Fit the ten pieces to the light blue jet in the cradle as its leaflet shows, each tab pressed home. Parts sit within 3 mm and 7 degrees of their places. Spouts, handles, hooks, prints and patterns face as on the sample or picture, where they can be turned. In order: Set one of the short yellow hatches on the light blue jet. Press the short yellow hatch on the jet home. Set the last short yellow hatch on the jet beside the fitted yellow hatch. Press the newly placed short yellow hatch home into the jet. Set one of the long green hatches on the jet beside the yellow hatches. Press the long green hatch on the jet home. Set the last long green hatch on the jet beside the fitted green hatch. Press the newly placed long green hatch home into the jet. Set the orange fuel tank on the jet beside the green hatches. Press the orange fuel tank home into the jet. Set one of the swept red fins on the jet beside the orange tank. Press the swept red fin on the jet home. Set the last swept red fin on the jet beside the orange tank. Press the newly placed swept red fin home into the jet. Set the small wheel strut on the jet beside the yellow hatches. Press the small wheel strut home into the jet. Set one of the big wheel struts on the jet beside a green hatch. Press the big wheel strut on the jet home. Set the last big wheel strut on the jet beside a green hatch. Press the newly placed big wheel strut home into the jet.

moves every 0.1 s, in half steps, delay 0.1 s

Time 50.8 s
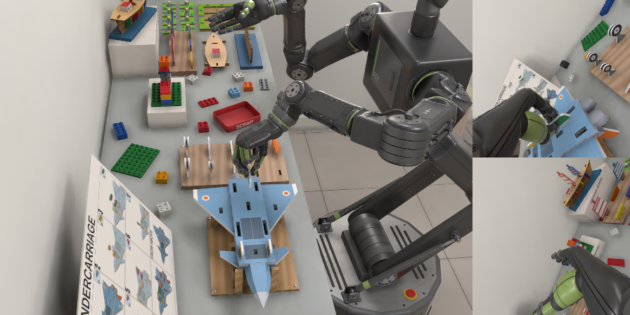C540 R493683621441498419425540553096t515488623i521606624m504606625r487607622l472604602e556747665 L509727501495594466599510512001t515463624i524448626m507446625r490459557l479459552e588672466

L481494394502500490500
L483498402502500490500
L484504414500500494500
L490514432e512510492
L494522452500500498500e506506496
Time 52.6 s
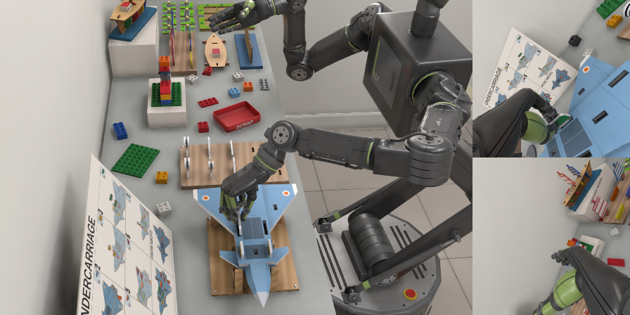C540 R493683621441498419425540554096t515488623i521606624m504606625r487607622l472604602e556747665 L504733474502595468599502512001t515463624i524448626m507446625r490457556l478458551e596677460

L498504506498496508500t503490497
L500506504
L502504502500500504500
L502504500
L502504500500500500500
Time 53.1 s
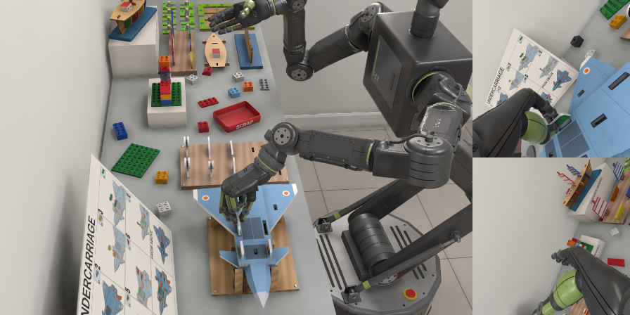C540 R493683621441498419425540554096t515488623i521606624m504606625r487607622l472604602e556747665 L503735475498595467599507513001t515463624i524448626m507447625r490457556l478458551e596678460

L502506500
L502508502
hold
hold
hold
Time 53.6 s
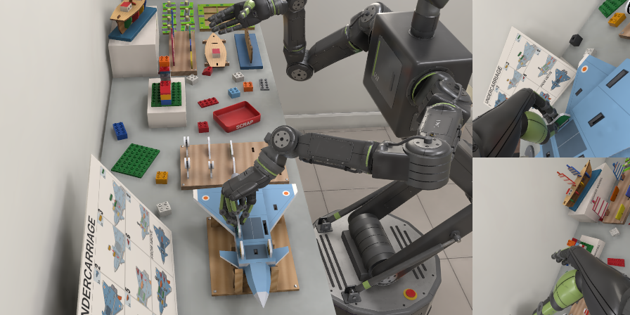C540 R493683621441498419425540554096t515488623i521606624m504606625r487607622l472604602e556747665 L503736474499595467599506513001t515463624i524448626m507447625r490457556l478458551e596678460

L502502502
L502508502
L500512502
L500512502
L502510502
